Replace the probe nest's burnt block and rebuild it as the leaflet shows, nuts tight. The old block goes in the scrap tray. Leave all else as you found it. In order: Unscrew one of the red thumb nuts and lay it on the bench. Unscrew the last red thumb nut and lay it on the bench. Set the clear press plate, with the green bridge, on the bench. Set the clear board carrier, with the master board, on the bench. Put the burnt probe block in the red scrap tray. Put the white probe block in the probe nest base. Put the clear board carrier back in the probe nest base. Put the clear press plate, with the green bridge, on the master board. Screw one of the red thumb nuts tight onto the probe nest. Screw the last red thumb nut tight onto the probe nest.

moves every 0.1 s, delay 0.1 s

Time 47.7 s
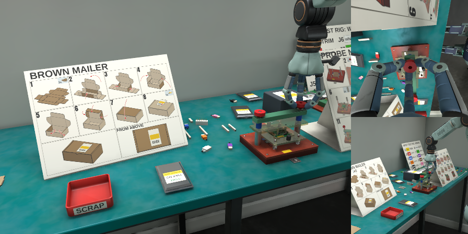C523 R585572438500600501469501405022t500482646i518511646m483508646e593464363

hold
R500500500
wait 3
Rt500512495i484490492m516495493
R500499499500501500500t500506498i492495497m508498497
R501499498500502500500t500499500i500500501m499500500
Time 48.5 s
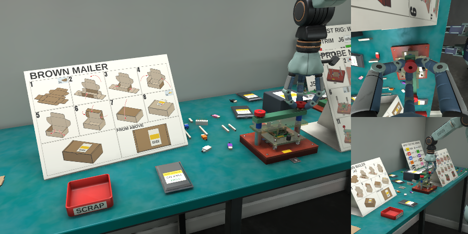C523 R585572438500600500469500405022t500482646i518511646m484508646e593464364

R501499498500503500500t500498500i502501500m498501500
R501500498500508500500t500496499i504502499m497502499
R500500499500526500500
R500500500500545500500i502501500m498502500
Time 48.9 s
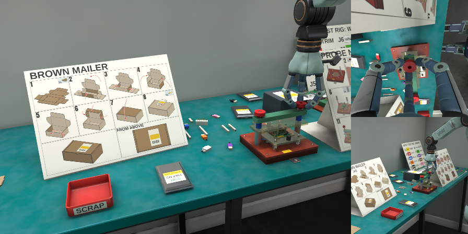C523 R586572437500600500463501407028t500478646i520512647m481509646e593464363

R500500500500554501500
R500500500500556501500
R500500500500556500500t500499501m499502500
R500500500500556500500t500498501
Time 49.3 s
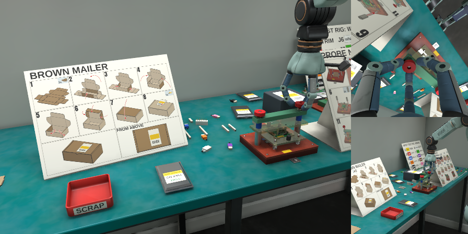C523 R586572437500600500410500457032t500477645i522513647m479511646e593464363

R500500500500557500500
R500500500499556500500
R500500500499555500500
R500500500500552500500
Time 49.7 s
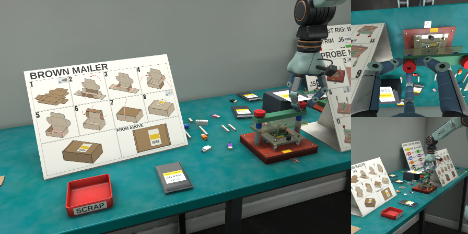C523 R586572437500600500408500539034t500475646i522513647m478512646e593464363

R500500500500532500500t500499500
R500500500500512500500
hold
hold
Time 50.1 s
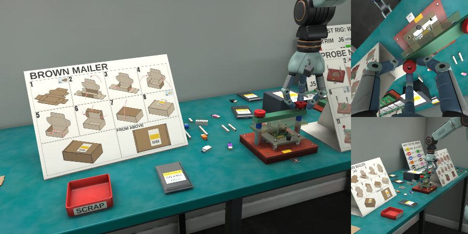C523 R586572437500600500438500578034t500475646i522513647m478512646e593464363

Rt500504500i496497500m504498500
R500500500500498501500
R500500500500496501500t500504500i496497500
R500500500500492500500t500504500i495497500m499500500
R500500500500474499500t500504500i499500500m499500500
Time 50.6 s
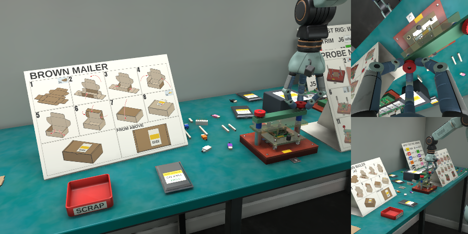C523 R586572437499600500435500576027t500478646i519511647m481511647e593464363

R500500500501455500500t500501500i498499499m501499500
R500499501500446500500t500504498i493495496m508496497
R500499501500445500500t500510495i487492493m514492494
R499499501500444500500t500513493i484490491m517491491
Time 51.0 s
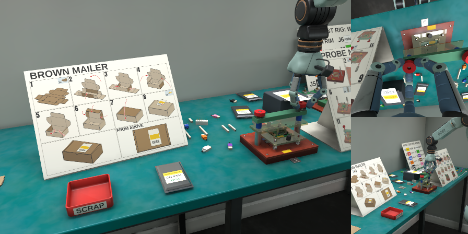C523 R586571437500600500404500530026t500479647i517510646m481510647e593464363

R500498500501444500500t500513494i484492492m515492492
R500498501501444500500
R499498501500444500500
R499498501500444500500
